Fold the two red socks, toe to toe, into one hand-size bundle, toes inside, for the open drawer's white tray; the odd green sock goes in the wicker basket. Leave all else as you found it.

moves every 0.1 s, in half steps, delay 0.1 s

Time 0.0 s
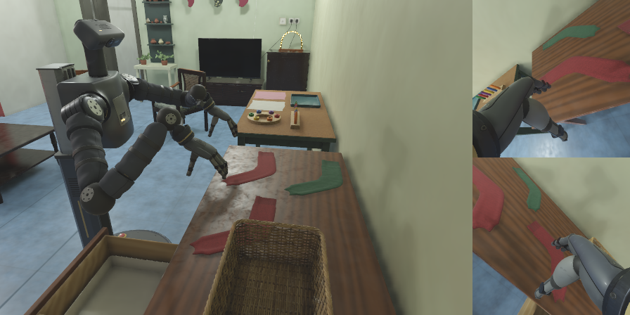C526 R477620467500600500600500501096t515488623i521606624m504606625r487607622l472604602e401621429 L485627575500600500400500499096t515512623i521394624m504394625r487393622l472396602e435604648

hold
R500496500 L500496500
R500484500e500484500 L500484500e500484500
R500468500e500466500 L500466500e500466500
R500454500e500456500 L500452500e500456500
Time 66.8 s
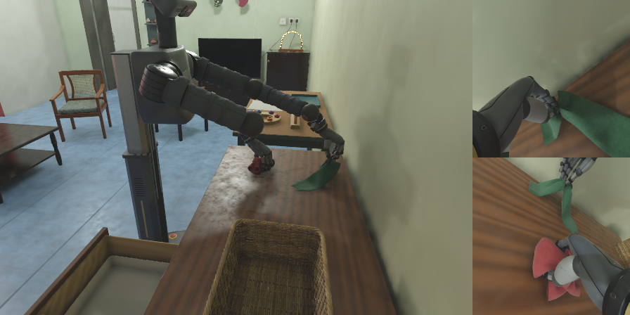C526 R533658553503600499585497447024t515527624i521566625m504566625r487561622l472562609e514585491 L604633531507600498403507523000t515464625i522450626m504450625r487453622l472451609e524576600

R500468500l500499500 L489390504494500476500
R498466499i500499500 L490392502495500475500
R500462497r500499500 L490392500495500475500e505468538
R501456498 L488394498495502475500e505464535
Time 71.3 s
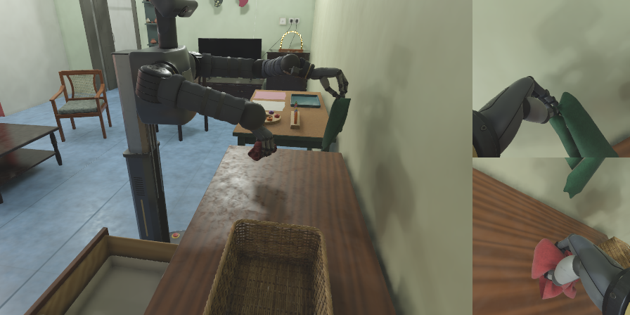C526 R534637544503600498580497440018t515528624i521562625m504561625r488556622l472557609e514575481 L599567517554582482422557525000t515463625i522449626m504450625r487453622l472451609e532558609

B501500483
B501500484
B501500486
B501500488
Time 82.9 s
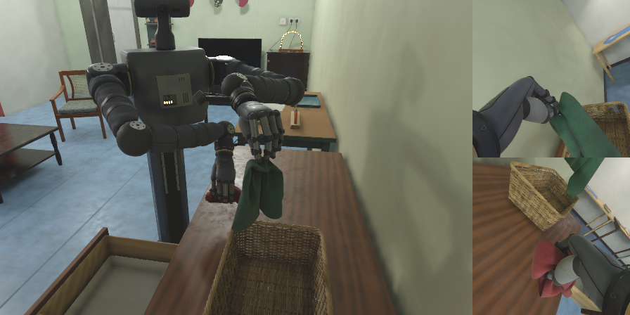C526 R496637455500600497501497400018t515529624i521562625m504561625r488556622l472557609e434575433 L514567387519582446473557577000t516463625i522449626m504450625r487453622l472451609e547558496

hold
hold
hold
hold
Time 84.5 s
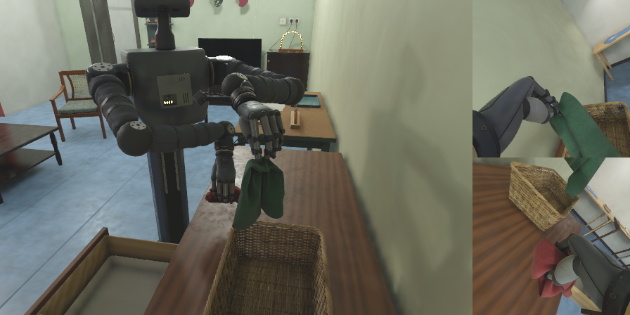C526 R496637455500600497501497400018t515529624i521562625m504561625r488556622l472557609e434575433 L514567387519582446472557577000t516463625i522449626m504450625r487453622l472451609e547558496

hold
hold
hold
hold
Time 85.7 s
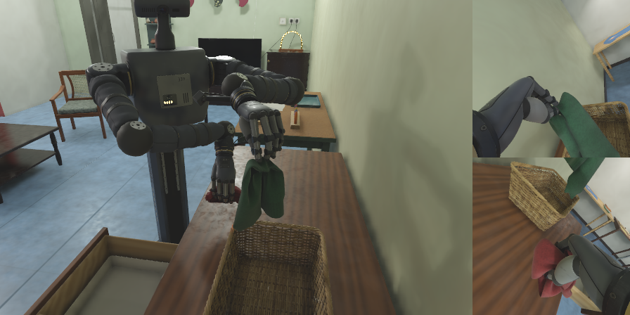C526 R496637455500600497501497400018t515529624i521562625m504561625r488556622l472557609e434575433 L514567387518582446473557577000t516463625i522449626m504450625r487453622l472451609e547558496

R433504421500514500500e425490459 L542526446503520500500
R428504414500514500500e417486459 L532548459504516501500
R425506415500516500500e413484464 L516566477507510501500
R423506418500516500500e412486471 L505578494509504502500
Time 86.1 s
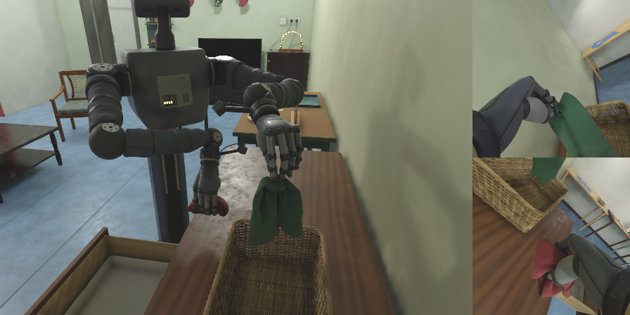C526 R480638435500600497489497401018t515529624i521562625m504561625r488556622l472557609e414573423 L522576377511584447484554582000t516463625i522449626m504450625r487453622l472451609e547560496

R419504422499516502500e411486476 L500580500509500502500
R412504427499516502500e409486481 L500582500509500502500
R406504435500516500500e404486488 L501582498509500502500
R401506444500516500500e401486493 L501582498509500502500
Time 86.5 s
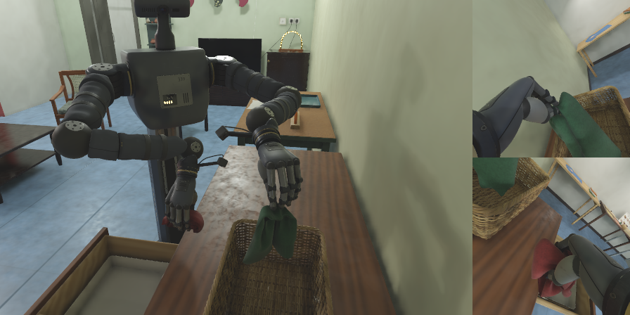C526 R464639421499600497479496402017t515529624i521562625m504561625r488556622l472557609e400571419 L522591377509587452483549586000t516463625i522449626m504450625r487453622l472451609e545566495

R398506454500516500500e401486501 L500580500509500502500
R393506463499516502500e400488508 L499580502509500502500
R389506470499516502500e399488515 L500580500510500500500
R390510476500516500500e402484520 L500580500510500500500
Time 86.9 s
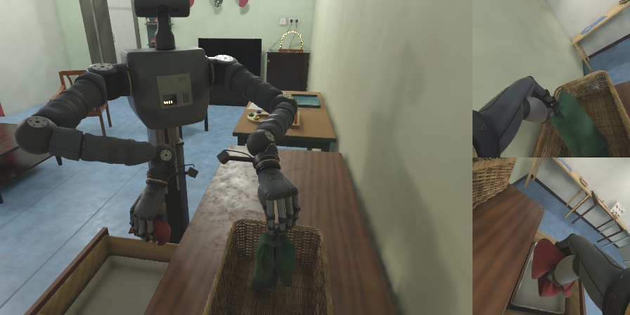C526 R438640411499600496466496406017t515529624i521562625m504561625r488556622l472557609e373567420 L522611377508591459483542589000t516463625i522449626m504450625r487453622l472451609e541574494

R393520479500516500500 L498576499507500501500
R399536481500516500500 L500576500506500502500
R415564487502512501500 L500566500
R436586489 L502558501
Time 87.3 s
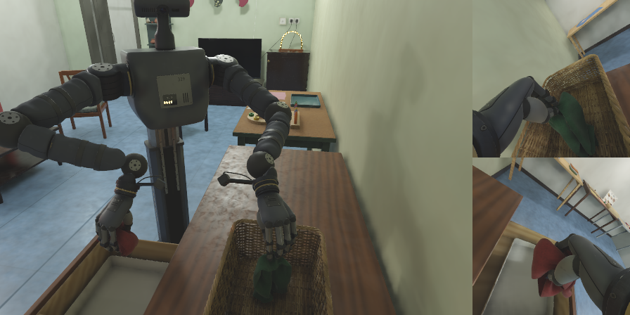C526 R419646407499600497457497410017t515529624i521562625m504561625r488556622l472557609e359566425 L522626377507593463482538591000t516463625i522449626m504450625r487453622l472451609e538578494

R461600494499502502500e501532508 L500554500e483520496
R481608497e524540499 L501548498
R496612499e537552499 L502530501
R500612500e540558502
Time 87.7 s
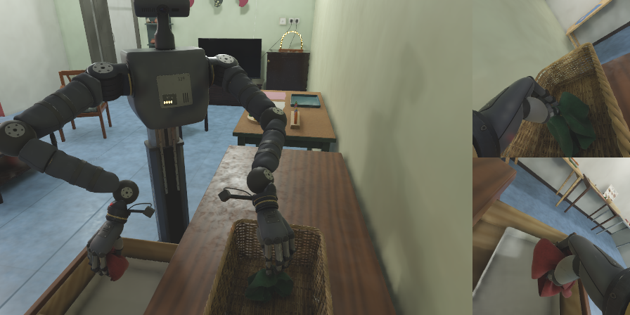C526 R411672406498600497456496410017t515529624i521562625m504561625r488556622l472557609e359576427 L522637377507593463482538591000t516463625i522449626m504450625r487453622l472451609e534584493

R502596501e537552505
R500576503e530542507 L500498500
R500556500e523530506
R500544500
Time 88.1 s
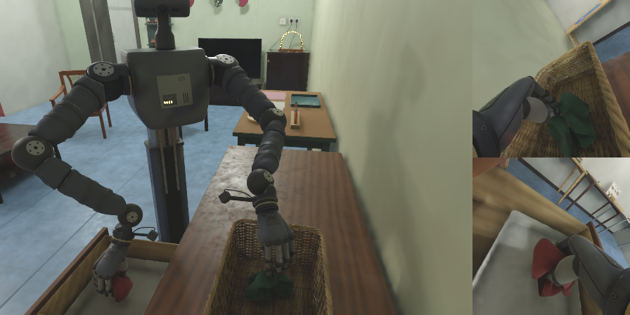C526 R411689406498600497456496410017t515529624i521562625m504561625r488556622l472557609e367586429 L522637377507593463482538591000t516463625i522449626m504450625r487453622l472451609e534584493

R500536500
R499532502
R502520501
hold
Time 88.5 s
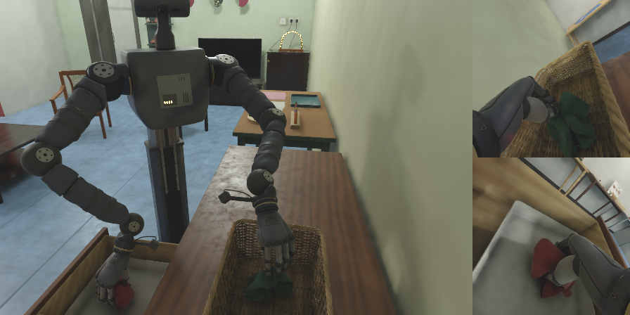C526 R411696406498600497456496410017t515529624i521562625m504561625r488556622l472557609e369590430 L522637377507593463482538591000t516463625i522449626m504450625r487453622l472451609e534584493

hold
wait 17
R500498500t500498501i500503501m500504501r499504501l500505501 L500498500t501487495i499507497m501500499r500497501l499497501
R500496500t500484502i500518503m500518503r499519502l498516502 L500496500t500501499i499494501m500489501r499486502l498488502
R500494500t500471501i500531501m500530502r500533501l499530500 L500494500t499514500i499481501m500483501r499477501l499477501
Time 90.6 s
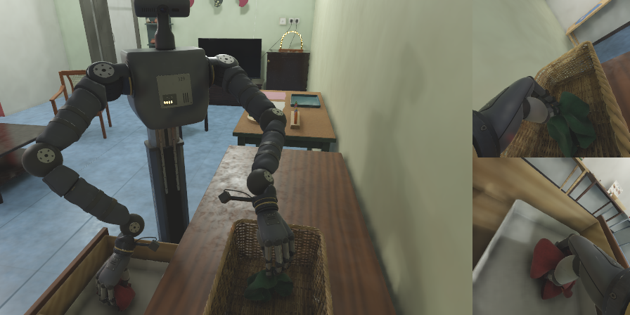C526 R412696406498600497456496410022t515527625i521564626m504563625r487558623l472560610e369590430 L522637377507593463482538591000t516463624i522448626m504449625r487451622l472449610e534584493

R500494500t500471499i500530499m500531499r501533499l500533496 L502492501t500519500i499478499m500481500r499475501l501476499
R500494500i500519497l501520496 L502488501t500517500r501485499
R500494500m500509498r500513498l502512495 L500480500i500491499m500490500r501493498
R500486500 L500458500t500503500
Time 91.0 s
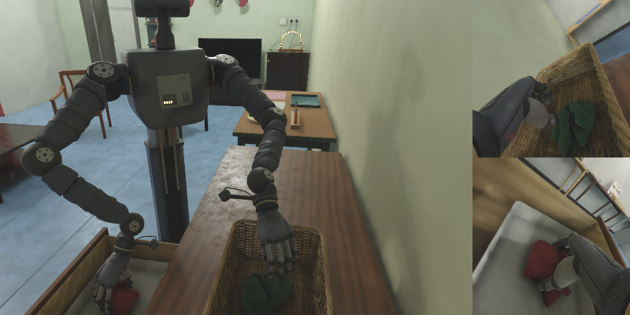C526 R412694406498600497456496410085t515497625i521597626m504597626r488594623l471594607e368589430 L522635377507593463482538591037t515480624i521427625m504429625r487426623l472424609e535583493

R500476500m500501500 L500434500i500499500m500497500
R499462502e486474491 L499418504r500499500
R499450502 L497412510
R500434500 L495414527e540458518
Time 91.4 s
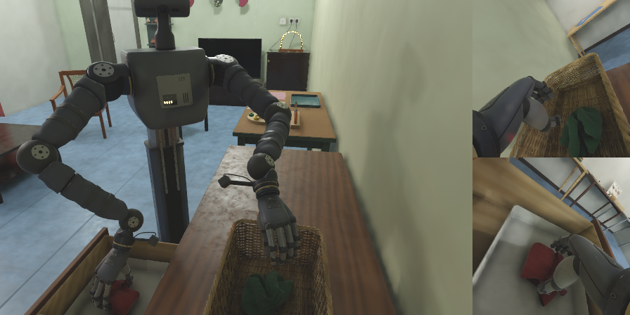C526 R412688406498600497456496410088t515495625i521598625m504598625r487599622l473595607e365584428 L522620377507593463482538591042t515482624i521425625m504425625r487425621l472423609e540576494

R500420500 L492420548e548460527
R500406500 L488428568
R502398501 L485436581
R502396501e464446499 L486446577
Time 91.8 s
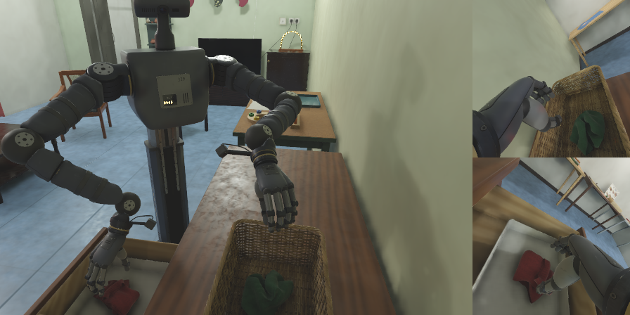C526 R411673406498600497456496410088t515495624i521598625m504598625r487599622l473595607e360577428 L520606386507592463482538591042t515482624i521425625m504425625r487424621l472423609e548570499

R500398500e469446500 L490460562
R498412499e471456504 L495478535
R500430500e475468505 L497494510503500500500
R500460500
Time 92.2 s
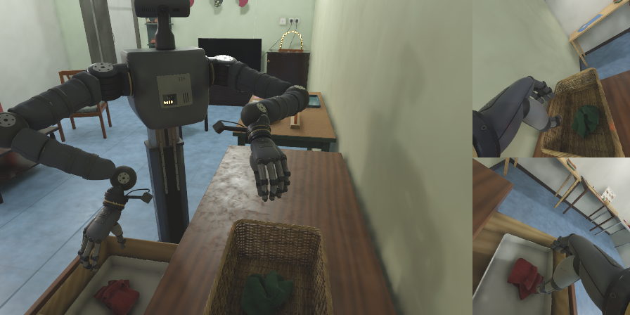C526 R411652406498600496456496410088t515495624i521598625m504598625r487599622l473595607e353567428 L518597399507592462482538591042t515482624i521425625m504425625r487424621l472423609e555567507

hold
hold
hold
hold
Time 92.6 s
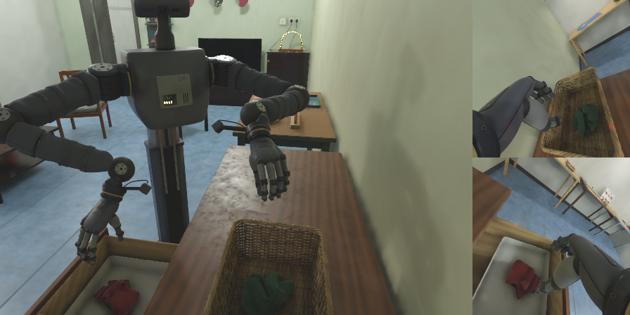C526 R411647406498600497456496410088t515495624i521598625m504598625r487599622l473595607e351565429 L518597399508593464482537591042t515482624i521425625m504425625r487424621l472423609e555567507

L500500500
hold
hold
hold
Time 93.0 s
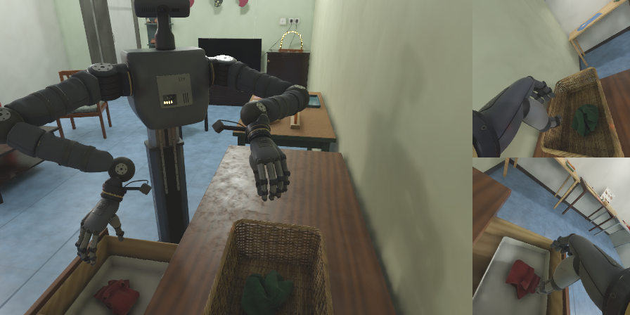C526 R411647406498600497456496410088t515495624i521598625m504598625r487599622l473595607e351565428 L518597399507593463482537591042t515482624i521425625m504425625r487424621l472423609e555567507

hold
hold
hold
hold
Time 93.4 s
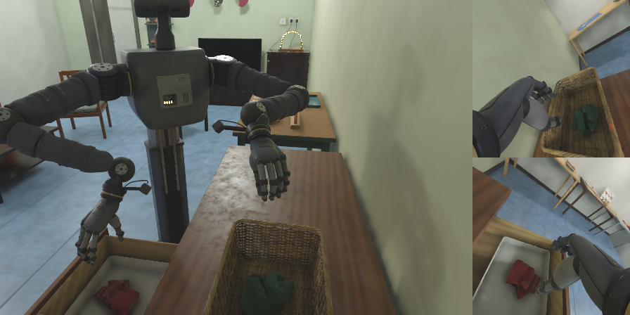C526 R411647406498600497456496410088t515495624i521598625m504598625r487599622l473595607e351565428 L518597399507593463482537591042t515482624i521425625m504425625r487424621l472423609e555567507

done
